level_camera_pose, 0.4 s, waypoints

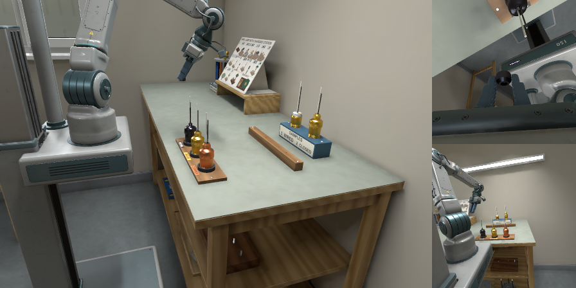R -118 174 1042, -50 86 8, -15 0 -99, 24. Base. Camera 432, 1 39 92, 100 -2 0
R471543511450586508485500401024 B500500500

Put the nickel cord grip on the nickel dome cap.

R481550508459587472556500417014
